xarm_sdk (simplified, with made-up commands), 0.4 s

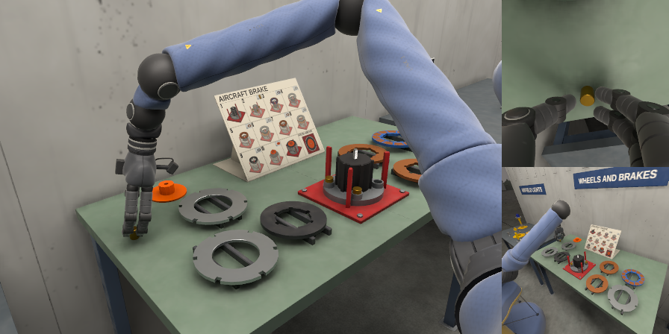R 790 -334 38, 19 18 -97, -67 74 0, 25, tips 0 -25 177, 15 23 178, -15 23 178. Base. Camera 244 291 513, 34 -85 -41, -94 -35 -4
arm.set_servo_cartesian([789.8, -333.9, 37.8, 179.8, 15.0, -138.0])
arm.set_gripper_position(140)
arm.move_thumb(0.0, -24.6, 177.0)
arm.move_index(15.2, 22.9, 178.3)
arm.move_middle(-15.2, 23.0, 178.3)
base.move(0.0, 0.0, 0.0)

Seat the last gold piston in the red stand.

arm.set_servo_cartesian([788.7, -333.7, 28.4, 179.8, 15.1, -138.1])
arm.set_gripper_position(144)
arm.move_index(15.2, 23.0, 178.2)
arm.move_middle(-15.2, 23.4, 178.4)
